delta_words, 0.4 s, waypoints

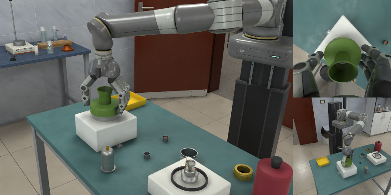R -144 485 1058, 0 100 0, 98 0 -21, 115, tips 0 -70 176, 30 66 178, 0 68 178, -30 68 178. Camera 627, 1 40 92, 100 -2 0

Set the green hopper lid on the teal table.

R right 1 close 3t500501500i500491500m500496500r500493500
